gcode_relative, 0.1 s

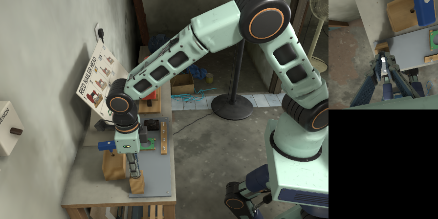R 511 144 118, 0 0 -100, 20 -98 0, 10. Base. Camera 293 633 783, 17 -75 -64, -98 -19 -4

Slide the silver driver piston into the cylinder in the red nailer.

G91 G1 X-0.2 Y0.2 Z6.9 A0.0 B0.0 C0.0 S0.0
